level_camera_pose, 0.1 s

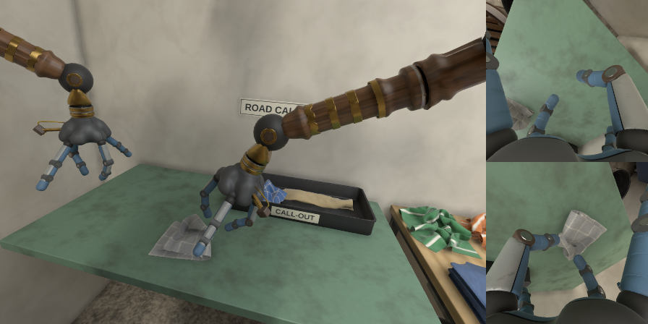R -42 387 555, -40 91 11, -87 -42 25, 44, tips 0 -31 179, 145 0 158, 0 32 179, -145 0 159. L -457 338 702, 0 100 0, -93 0 36, 55, tips 0 37 179, 146 0 157, 0 -37 179, -146 0 157. Base. Camera 485, 2 36 93, 100 -6 0
R490597389460591511413458525044t500500500i500500500m500500500r500500500 L386584426500600500407500536055t500500500i500500500m500500500r500500500 B500500500

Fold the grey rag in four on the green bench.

R488597389462592514414460533034t500505500m500495500r499500499 Lr500500501
